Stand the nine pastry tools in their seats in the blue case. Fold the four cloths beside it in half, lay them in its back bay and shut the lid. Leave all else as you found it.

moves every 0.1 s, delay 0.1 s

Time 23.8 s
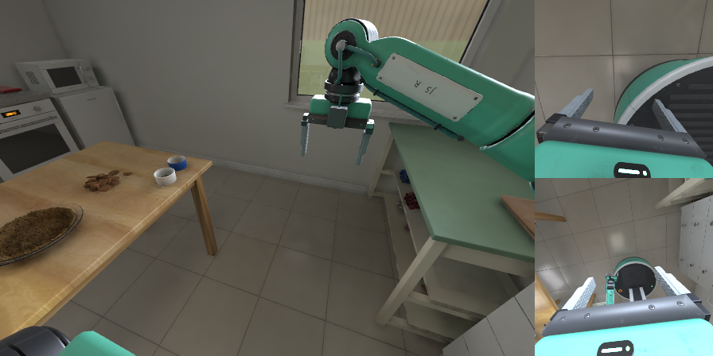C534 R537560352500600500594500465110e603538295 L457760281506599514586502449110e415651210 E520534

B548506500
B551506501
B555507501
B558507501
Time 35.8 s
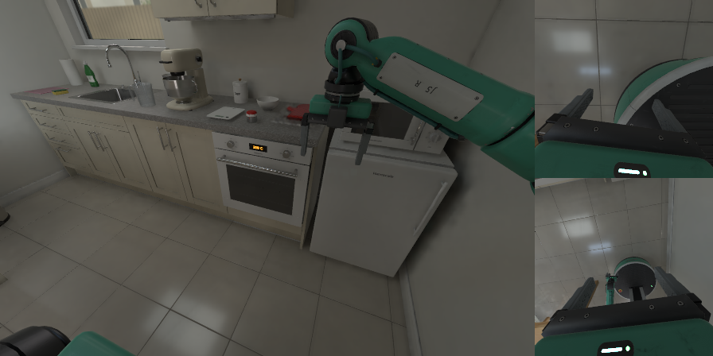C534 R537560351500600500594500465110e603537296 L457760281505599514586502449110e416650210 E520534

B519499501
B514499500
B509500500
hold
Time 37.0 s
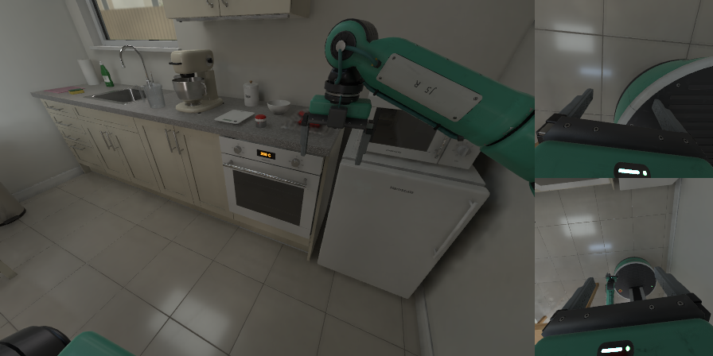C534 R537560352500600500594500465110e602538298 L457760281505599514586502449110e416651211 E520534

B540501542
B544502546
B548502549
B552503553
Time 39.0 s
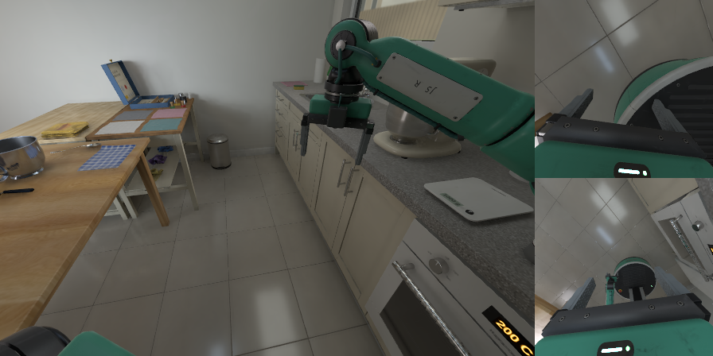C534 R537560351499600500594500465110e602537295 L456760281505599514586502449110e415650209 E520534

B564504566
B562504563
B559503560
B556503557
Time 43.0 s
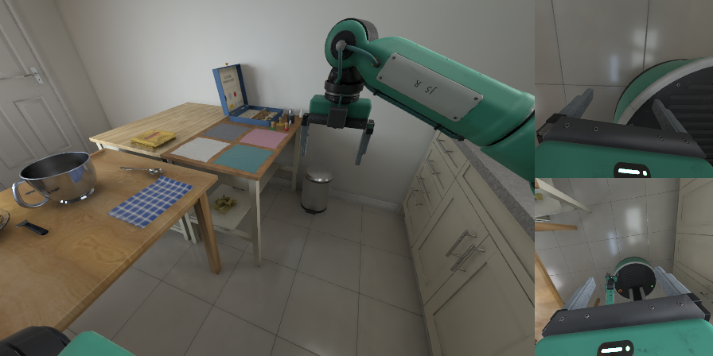C534 R537560352500600500594500465110e603538295 L457760281505599514586502449110e415651210 E520534

B570496499
B569496499
B567496499
B565496500
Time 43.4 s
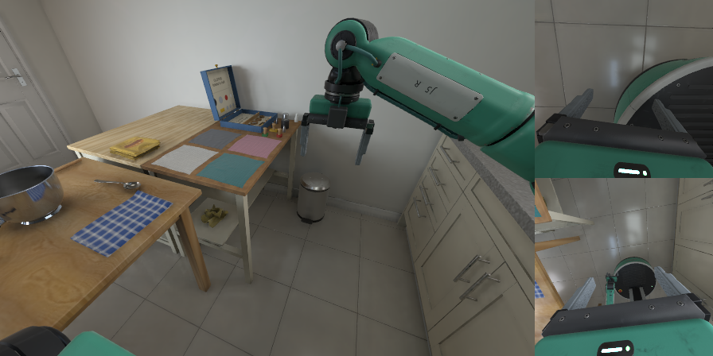C534 R537560351500600500594500465110e604537298 L457760281505599514586502449110e417650213 E520534

B563496500
B561497500
B558497499
B555497499
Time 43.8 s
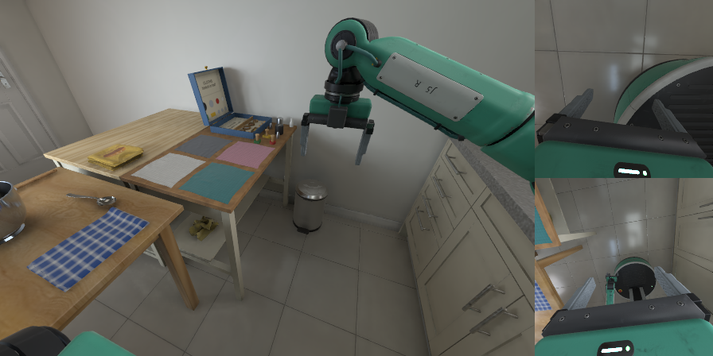C534 R537560351500600500594500465110e602537294 L457760281505599514586502449110e415650209 E520534

B551497500
B548497500
B544497500
B539498499
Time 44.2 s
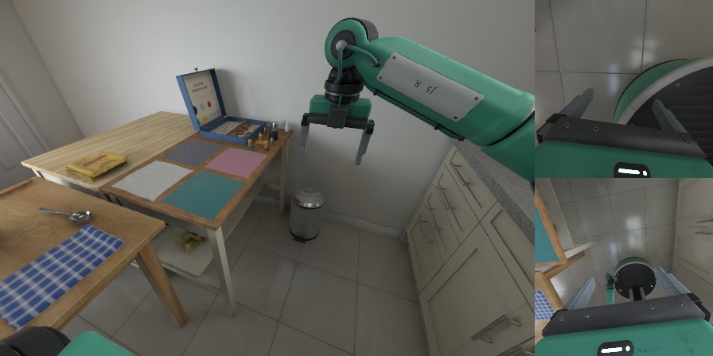C534 R537560351500600500594500465110e604537296 L457760281505599514586502449110e416650211 E520534

B535498499
B530498500
B526498500
B521499500
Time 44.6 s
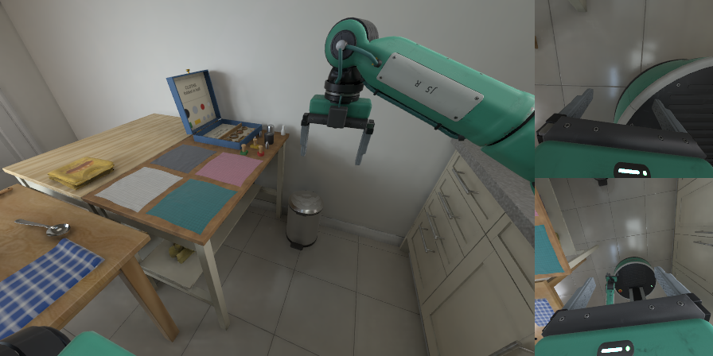C534 R537560351500600500594500465110e603537295 L457760281505599513586502449110e416650210 E520534

B516499500
B510500500
B505500500
hold
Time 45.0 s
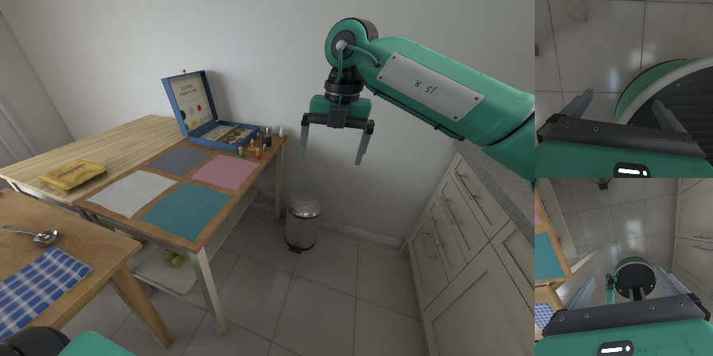C534 R537560351500600500594500465110e602537294 L456760280505599513586502449110e415650209 E520534

hold
hold
hold
R500499499
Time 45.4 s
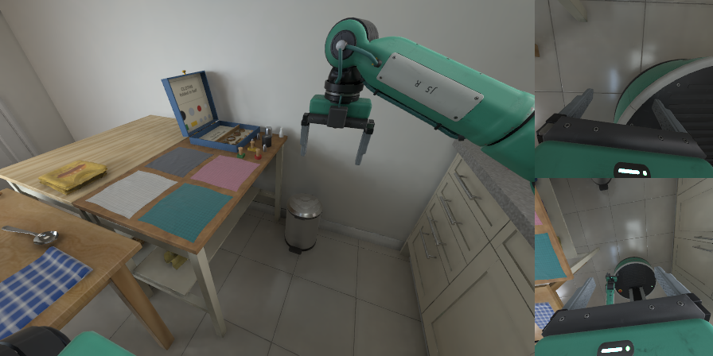C534 R537560351500600500594500465110e603538295 L457760281506599514586502449110e415650210 E520534

R500496499e500497500 L500496499e500497500
R500490498e500492500 L500491499e500492500
R500484498e500486500 L500485500e500485501
R500479499e500481500 L500479500e500481501
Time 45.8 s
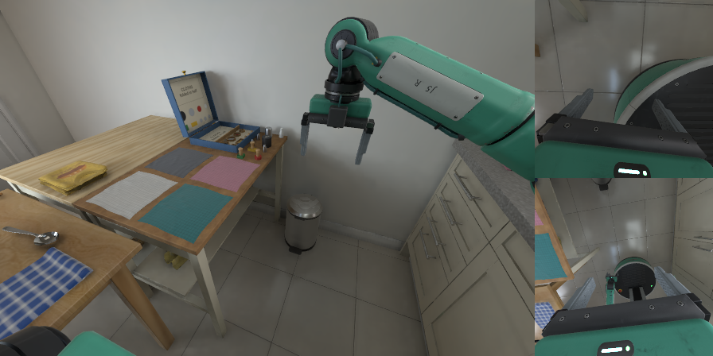C534 R537559351500600500594500465110e603537294 L457760281505599514586502449110e415650209 E520534

R501475499e499478500 L500475500e499479499
R501474499e498478500 L500475500e499479498
R500477498e499480500 L500477500e500480500
R500480498e500480500 L500479499e500480501
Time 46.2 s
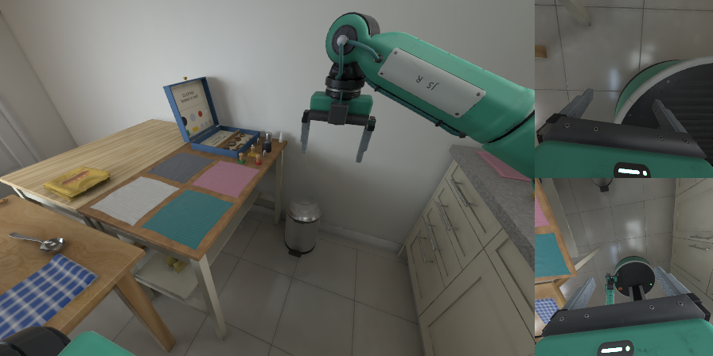C534 R537558352500600500594500465110e602536294 L457758281506599514586502449110e415650209 E520534

R500480499e500480500 L500480499e500480501
R500479499e499480501 L500480500e501480501
R500478499e499480501 L500479500e501480501
R500478498e500480500 L500479500e500480501
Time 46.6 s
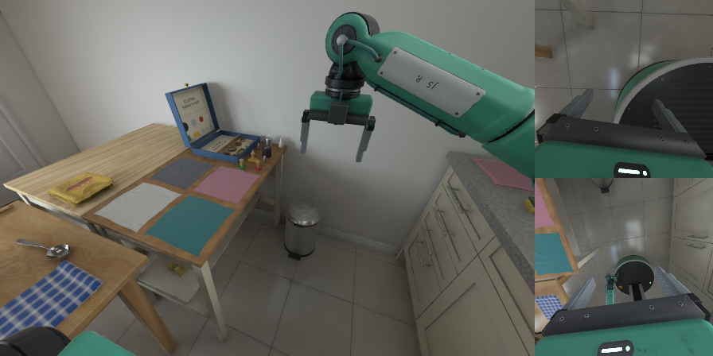C534 R537558351500600500594500465110e602535294 L457758281506599514586502449110e415649209 E520534

R500479498e500480500 L500479499e500480501
R500480499e500481500 L500480499e501480501
R501479499e500481500 L500479499e501480501
R501479499e500480500 L500479500e501480501
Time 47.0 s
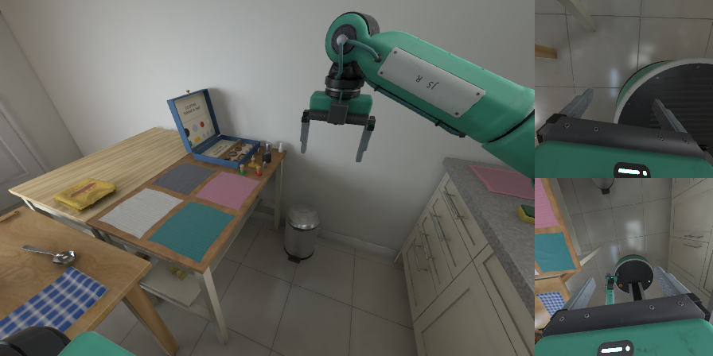C534 R537558352500600500594500465110e602536294 L457758281505599514586502449110e415649209 E520534

R500479498e500479500 L500479500e500480501
R500479498e500480500 L501479500e500480501
R500482499e500482501 L500482499e501481502
R500487499e501486501 L500488499e502484503
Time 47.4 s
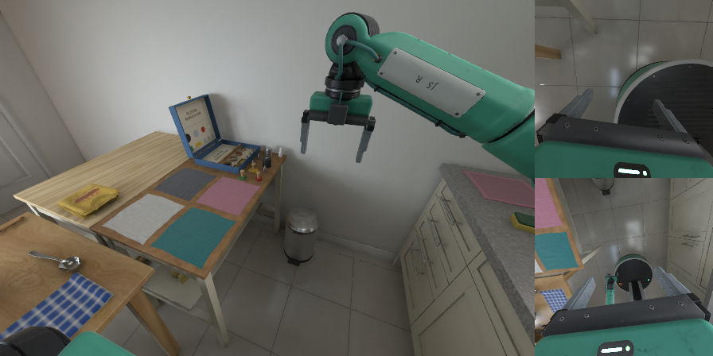C534 R537558351500600500594500465110e602536294 L457758281506599514586502449110e415650209 E520534

L500494500e502492503
R501498499
hold
hold
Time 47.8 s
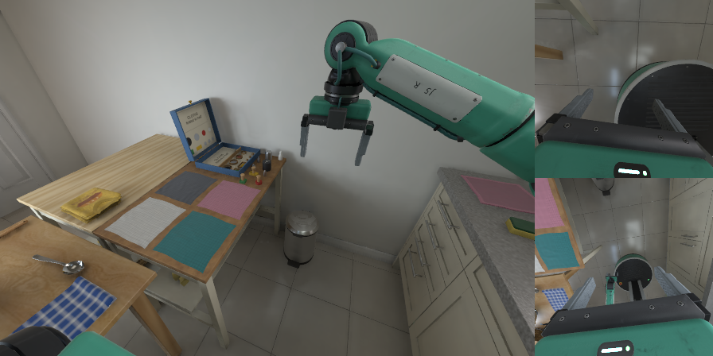C534 R537560352500600500594500465110e603538294 L457760281505599514586502449110e415651210 E520534

hold
L502491504499499500500
L504482511499498500500
L506473517498497501500
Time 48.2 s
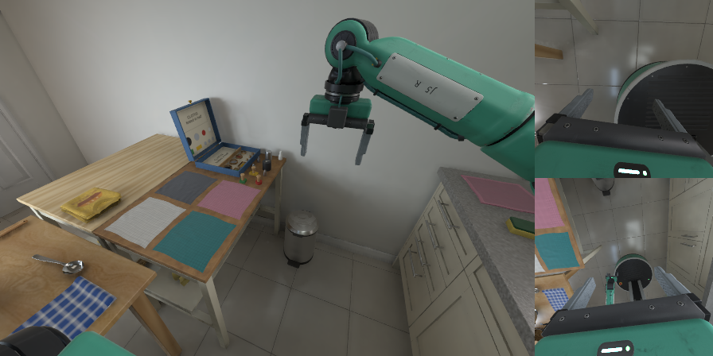C534 R537560352500600500594500465110e603538295 L457758283505599513587502450110e415651210 E520534

R500499498 L507468520497496501500
L508465522497496501500
L508465523497496501500
L508466523497496501500
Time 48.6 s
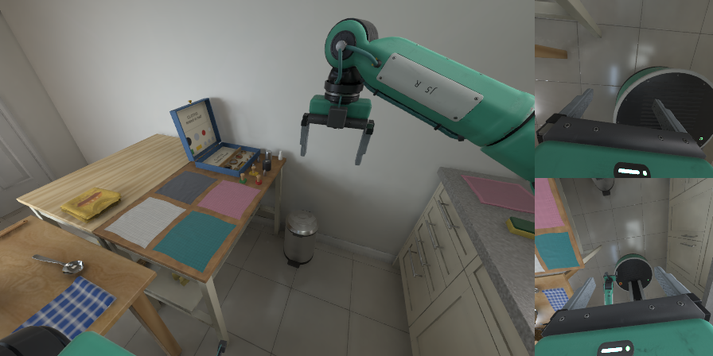C534 R537560351500600500594500465110e603538294 L460746290504599510589501454110e416652212 E520534

L508466522497496501500
L508465521497496501500
L508465521497496501500
L507464520497496501500
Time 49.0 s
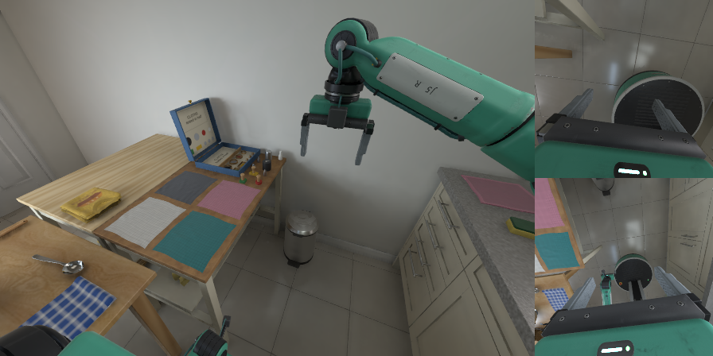C534 R537560351500600500594500465110e603538294 L463731300502600505592500460110e420655218 E520534

L506463519497496501500
L506463518498497501500
L506463516498498501500
L505462514499499500500
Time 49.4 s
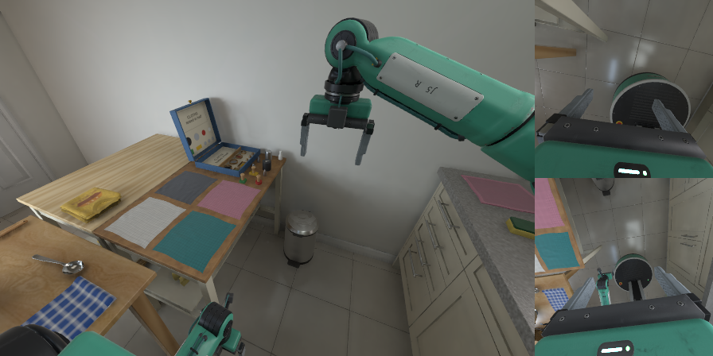C534 R537560351500600500594500465110e603537294 L466715309500600501594500465110e424659226 E520534

L504460513
L503460512
L503460512
L502459511
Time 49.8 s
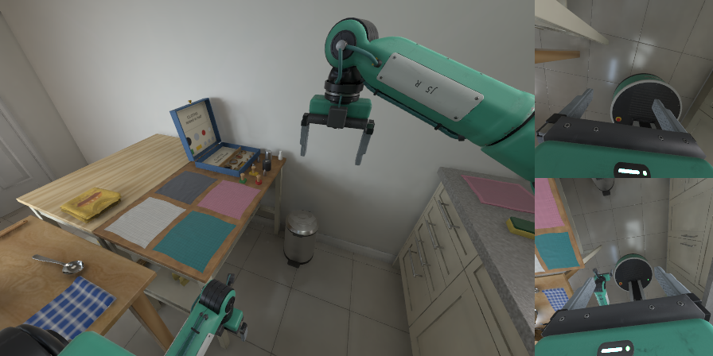C534 R537560351500600500594500465110e603537294 L468697315500600500594500466110e427661234 E520534

L503460510e497503532
L503469508e460494548
L501479505e444487551
L499485503e455485543
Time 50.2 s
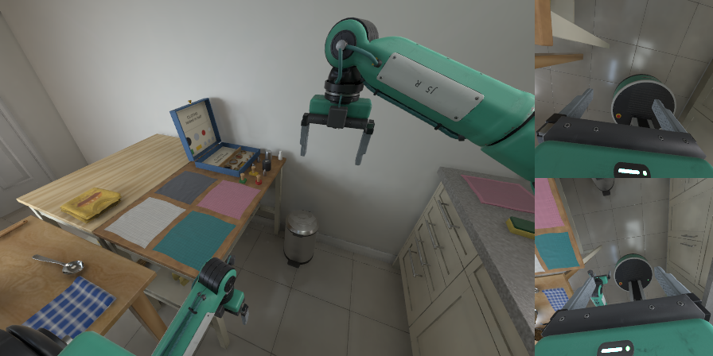C534 R537560351500600500594500465110e602537294 L469681320500600501594500466110e421661249 E520534

L501485502e468486537
L502483503e474485536
L503475506e471477548
L503465508e468468561
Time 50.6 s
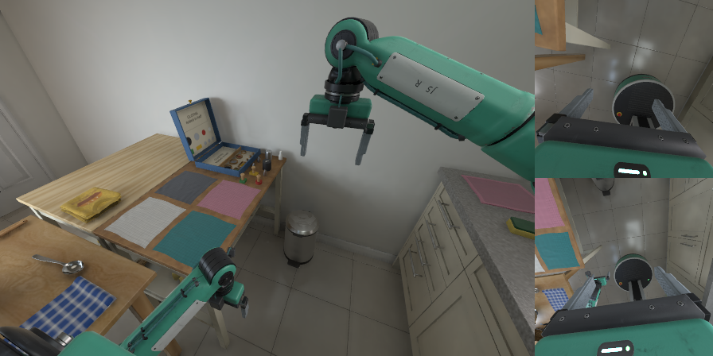C534 R537560351500600500594500465110e603537294 L470673322500600500594500466110e401652272 E520534

L502460510e472462563
L503459510e480461558
L504458510e487461553
L504458509e491462548
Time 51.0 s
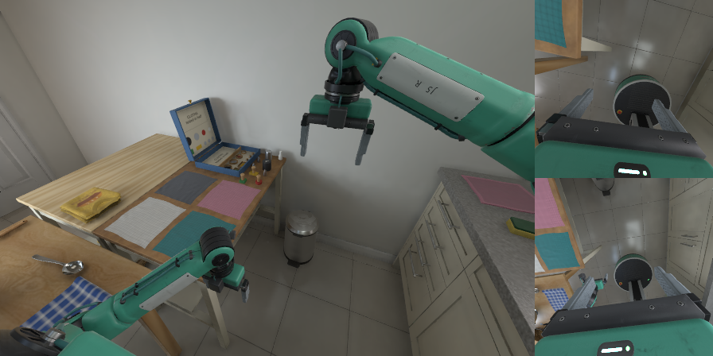C534 R537560351500600500594500465110e603537294 L471658326500600500594500466110e393639291 E520534

L503460509e494464541
L503465508e497468533
L502472506e498472526
L502479504e498477519
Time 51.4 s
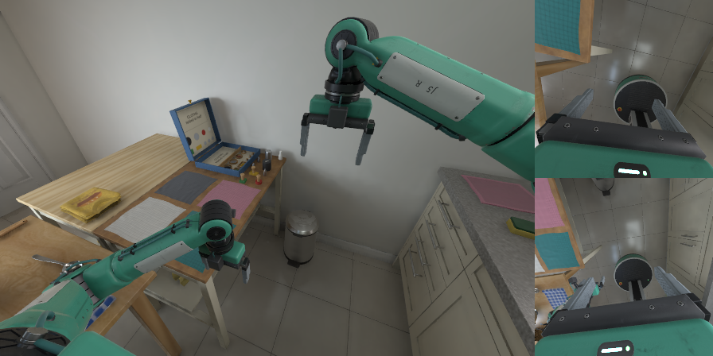C534 R537560351500600500594500465110e603537294 L472640331500600500594500466110e390620312 E520534

L501488502e499486511
L501495500
hold
hold
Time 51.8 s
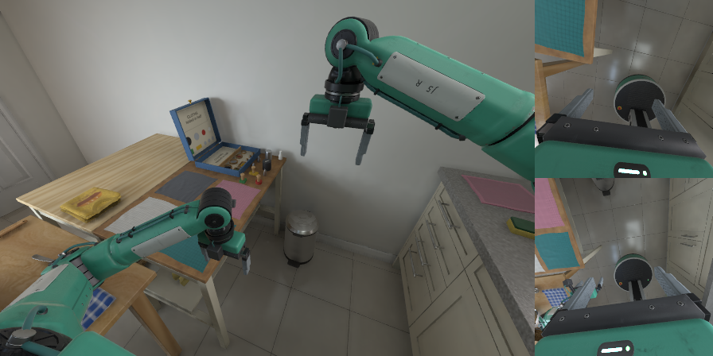C534 R537560351500600500594500465110e603537294 L472635332500600500594500466110e389617315 E520534

hold
hold
hold
L501499498
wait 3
B503499502
B508498506
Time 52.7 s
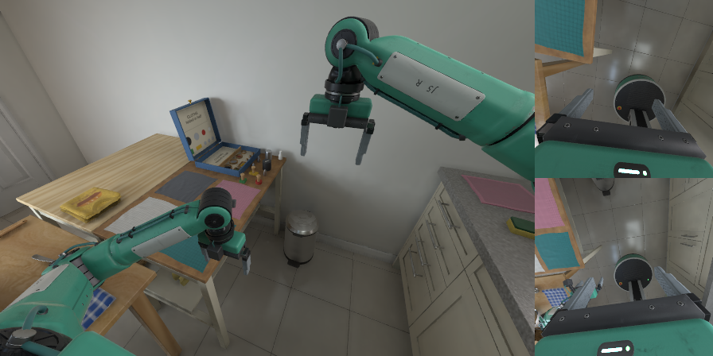C534 R537560351500600500594500465110e603537294 L472635332500600500594500466110e389617315 E520534

B514497511
B521496516
L501499500 B528494521
B534493526
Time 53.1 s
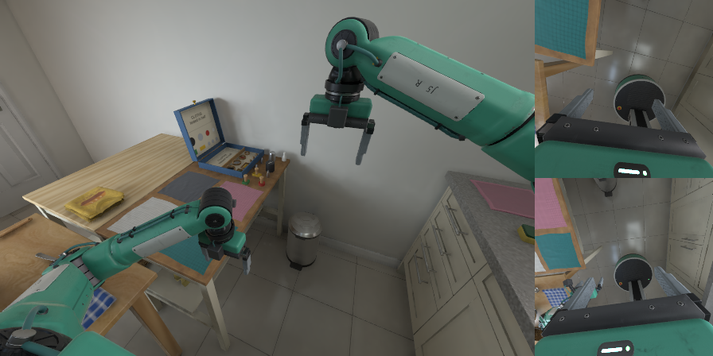C534 R537559351500600500594500465110e603537295 L473635333500600500594500466110e390617316 E520534

B539492530
B543492533
B547491536
B551490539
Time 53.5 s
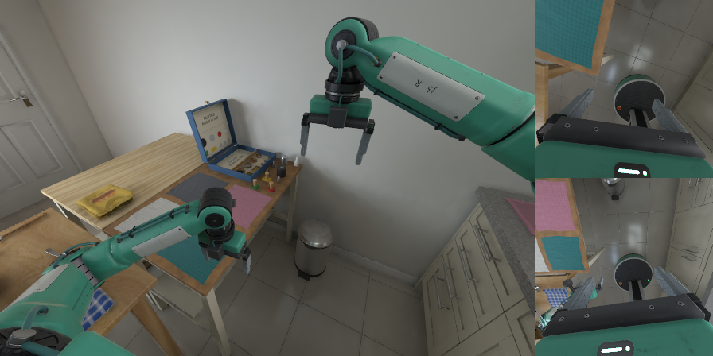C534 R537560351500600500594500465110e603537298 L472635332500600500594500466110e389617316 E520534

B554489541
B556489543
B558489544
B558490545
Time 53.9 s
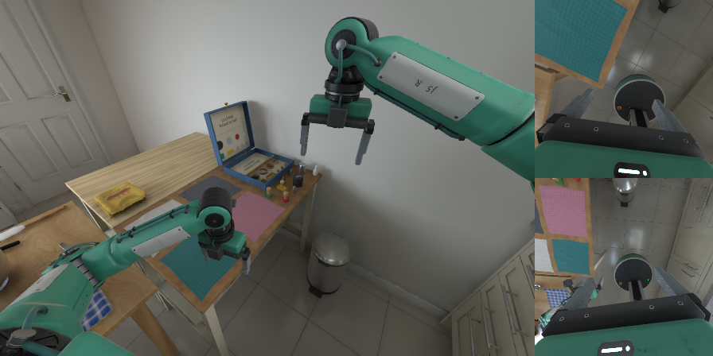C534 R537560351500600500594500465110e603537299 L472635332500600500594500466110e389617316 E520534

B558490545
B557489544
B555489542
B553490540
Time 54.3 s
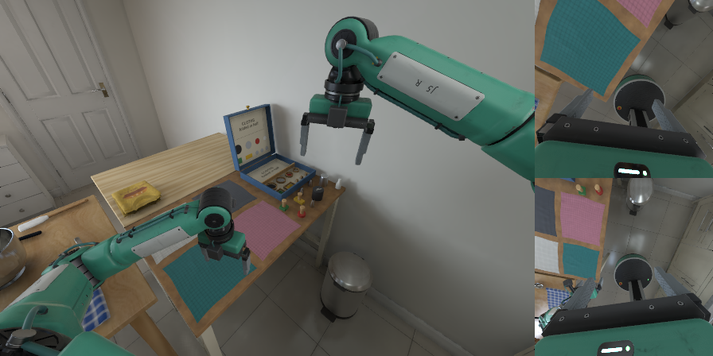C534 R537560351500600500594500465110e603537298 L472635332500600500594500466110e389617315 E520534

B550491538
B546491535
B541492532
B536493528
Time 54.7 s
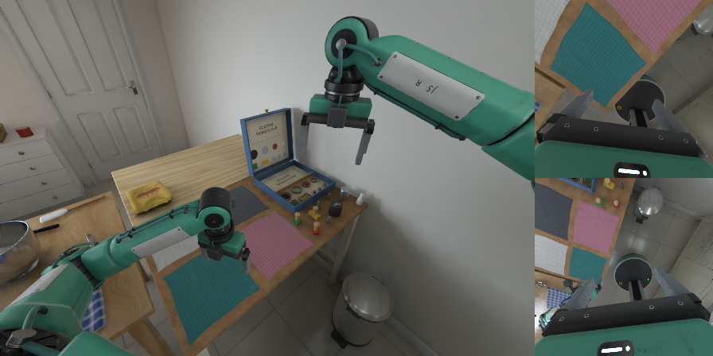C534 R537560351500600500594500465110e603537296 L472635332500600500594500466110e389617315 E520534

B530494523
B524494519
B519496514
B512497509
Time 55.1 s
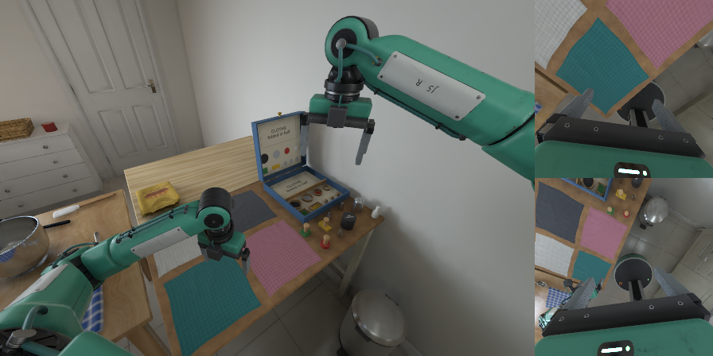C534 R537560350500600500594500465110e603537294 L472635331500600500594500466110e389617314 E520534

B505499504
B502498505
B504495512
B508491522
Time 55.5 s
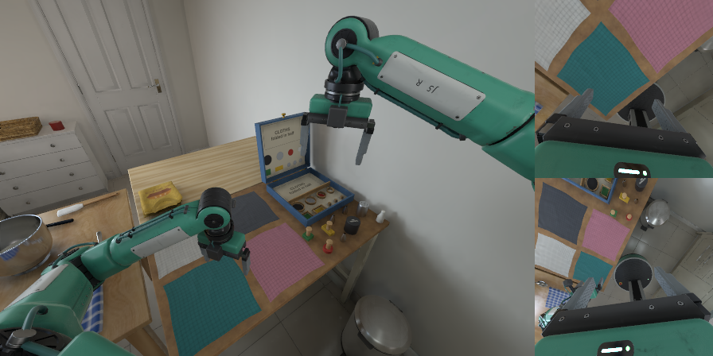C534 R537559351500600500594500465110e603537295 L472635332500600500594500466110e389617314 E520534

B512487532
B516483541
B519480549
B522478557
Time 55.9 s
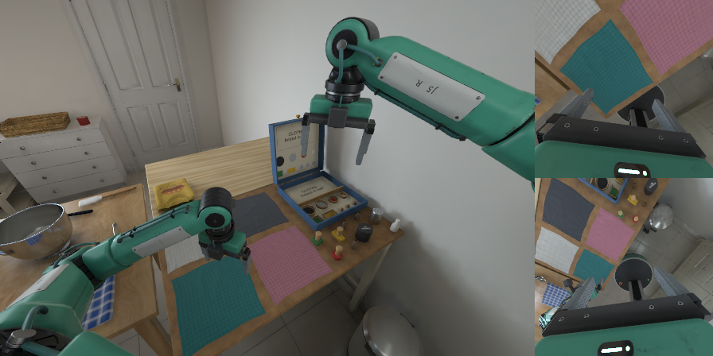C534 R537560351500600500594500465110e603537297 L473635332500600500594500466110e389617313 E520534

L500499498 B525475564
B527473569
B528472573
B530471576
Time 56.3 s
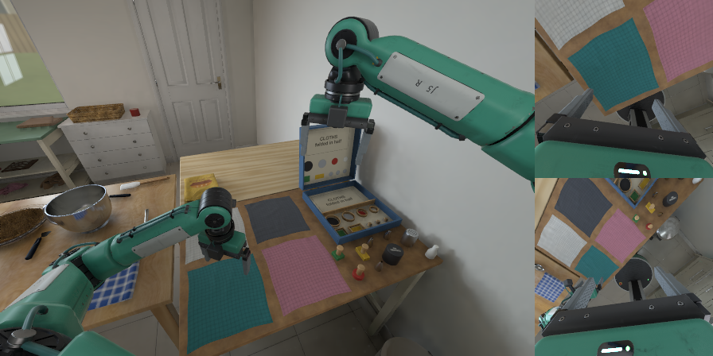C534 R537560351500600500594500465110e603537294 L473635332500600500594500466110e389617315 E520534

B531470579
B531470579
B530470578
B529471576
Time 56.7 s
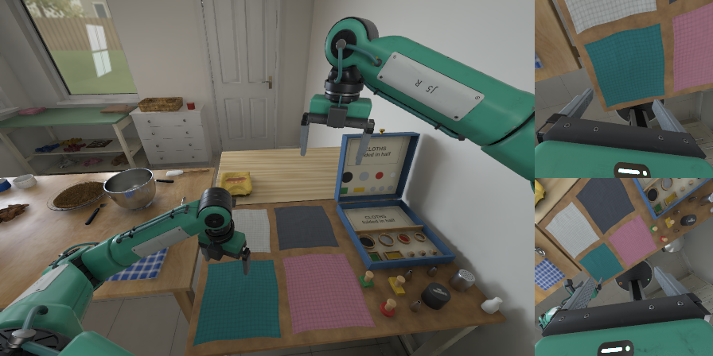C534 R537560351500600500594500465110e602537298 L472635332500600500594500466110e388617312 E520534

B528472572
B526474567
B524476562
B521479555
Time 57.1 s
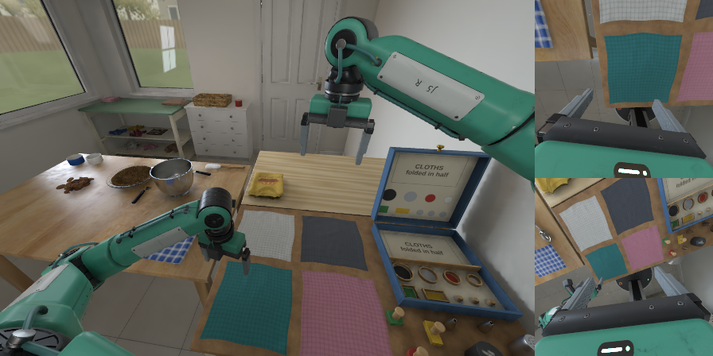C534 R537560351500600500594500465110e602537294 L472635332500600500594500466110e389617315 E520534

B517481547
B514484538
B511488529
B507493519
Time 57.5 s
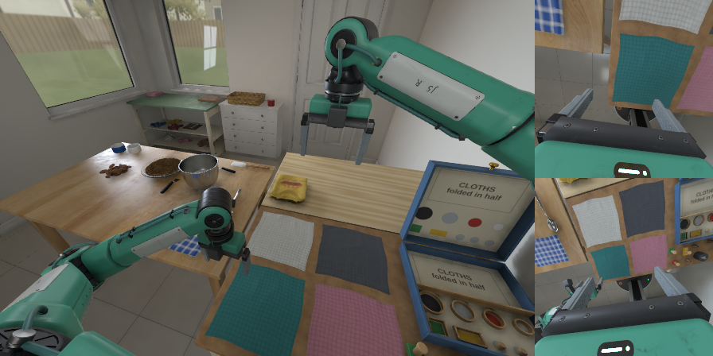C534 R537560351500600500594500465110e603537293 L472635332500600500594500466110e389617314 E520534

B503497509
hold
hold
hold
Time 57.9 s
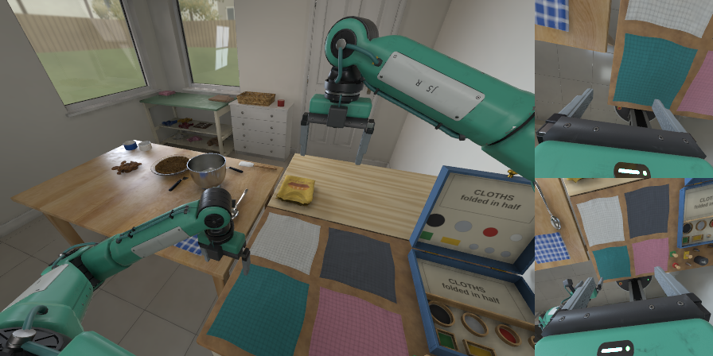C534 R537560351500600500594500465110e603537293 L472635332500600500594500466110e389617314 E520534

hold
hold
hold
hold
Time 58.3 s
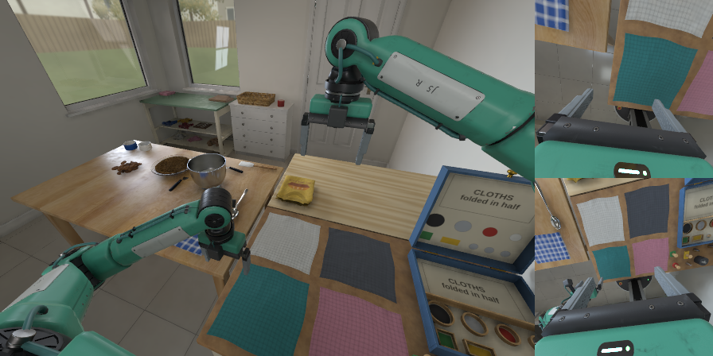C534 R537560351500600500594500465110e603537294 L472635332500600500594500466110e389617315 E520534

hold
E489503
E464510
E430519
E398528
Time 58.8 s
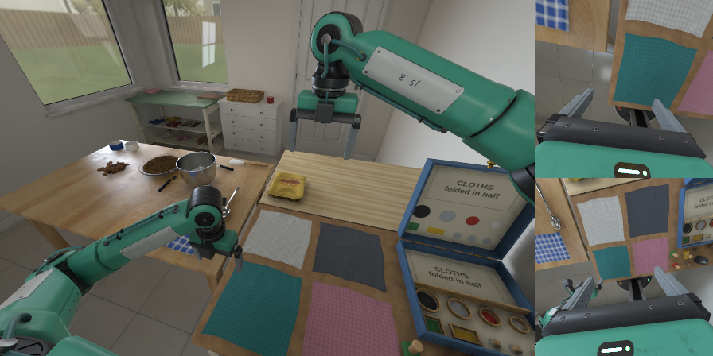C535 R526559354500600500596500473110e597537302 L464635329500600500597500474110e382616305 E515536

E377534
E369536
E377534
E400528
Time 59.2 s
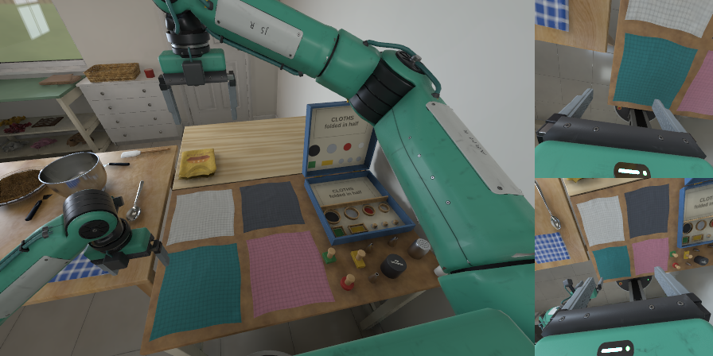C545 R451555347500600500595500531110e538533344 L412631293500600500595500532110e358612227 E482545

E435518
hold
hold
hold
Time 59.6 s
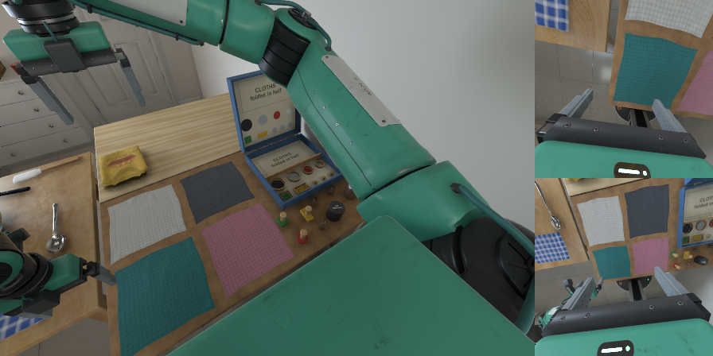C548 R425554334500600500586500551110e511531350 L400629272500600500585500552110e361611196 E469549

hold
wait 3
R502496500 L501496500
R502490500e499492500 L501490500e500491501
R502483499e499484500 L502482500e501483500
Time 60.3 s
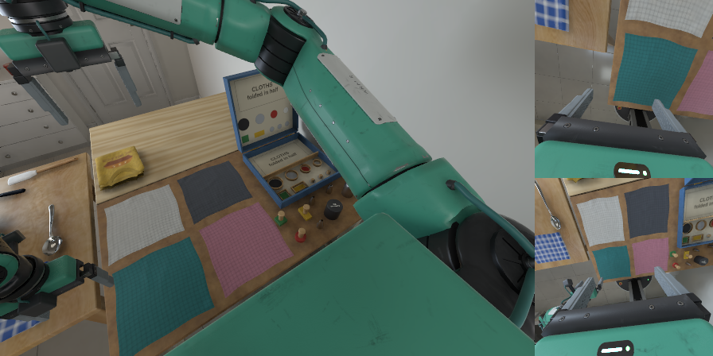C548 R425553334500600500586500552110e510530350 L399629272500600500585500553110e361610196 E469549

R502476499e499478500 L502476499e500478501
R502472499e498477498 L502473499e499478504
R502475499e498479498 L501475500e499479503
R502480500e499481500 L501479500e500481501
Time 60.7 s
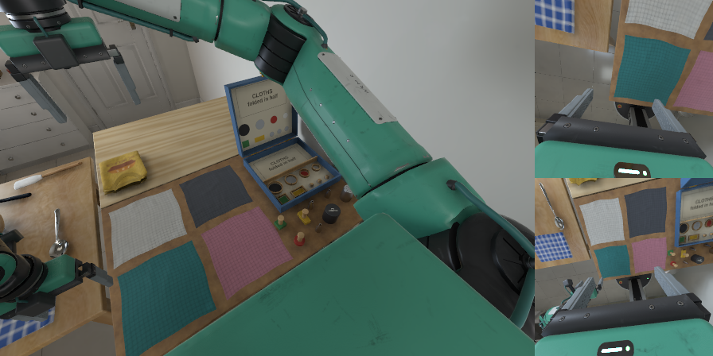C548 R425552334500600500586500552110e510530349 L399628272500600500585500553110e361610196 E469549

R502481500e499482500 L501480500e501481501
R502479500e499481500 L502479500e500480501
R502479499e499480500 L502479499e500480501
R502481499e499482500 L502481499e500481500
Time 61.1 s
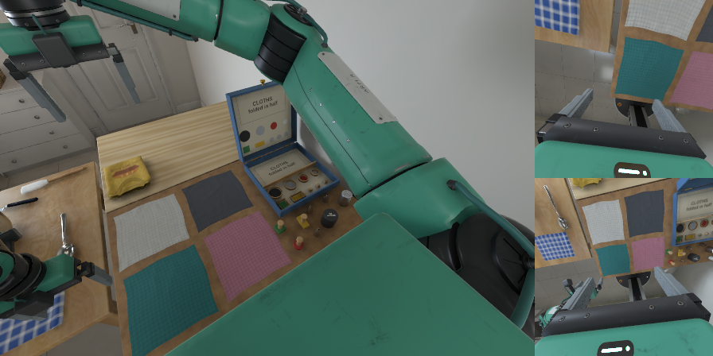C548 R425552334500600500586500552110e510529349 L400628272500600500585500553110e361609196 E469549

R502485499e499485501 L501486499e501482498
Re499492501 L501493500e501489498
hold
hold
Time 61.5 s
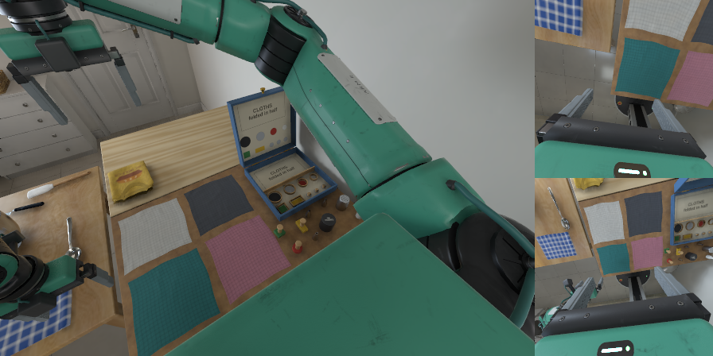C548 R425554334500600500586500552110e511531350 L399630272500600500585500553110e361611196 E469549

hold
hold
R502498499
R502499500
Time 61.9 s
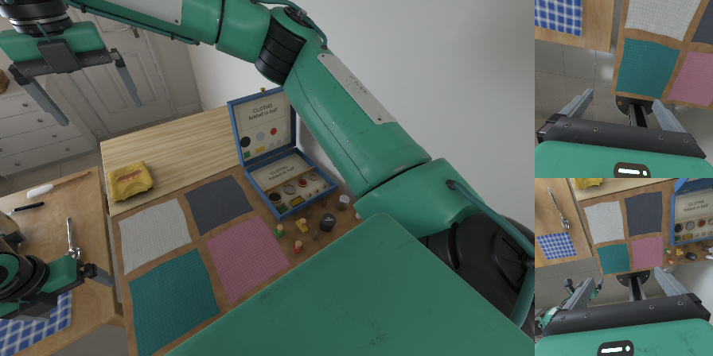C548 R425554334500600500586500552110e511531350 L400630272500600500585500553110e361611195 E469549

R502501500
R502504501499500501500
R502506501497501501500e500512503
R502508501497501502500e499516504
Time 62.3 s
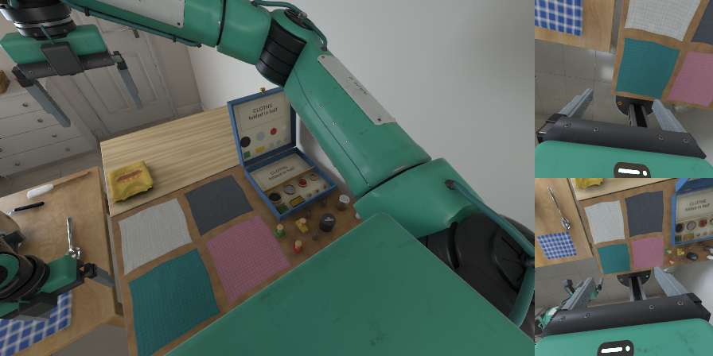C548 R425556334499600497586502551110e511534351 L399629272500600500585500553110e361611196 E469549

R502511502497501502500e501518505
R503514503496501502500e503521506
R503516503495502503500e502524506
R503518503494503503500e504528506
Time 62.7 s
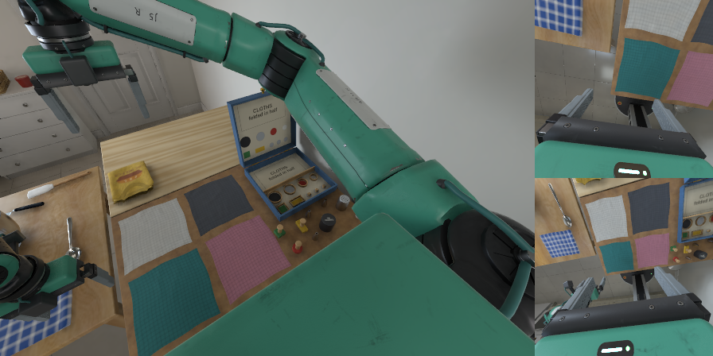C548 R425562335496600492587508549110e513543353 L399630272500600500585500553110e361611196 E469549

R504520504494503504500e504532506
R504522505494503504500e508534506
R505524505493504504500e508536505 Le500499501
R507526506492505504500e510538504
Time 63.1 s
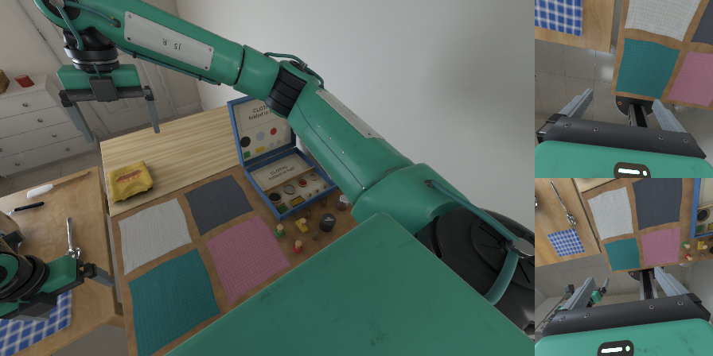C548 R426572337489598482588518543110e516558356 L399629272500600500585500553110e361611195 E469549

R508528507492506504500e511542502
R509529507492507504500e513544500
R511531508492508505500e517545499
R512533508492509505500e519545497
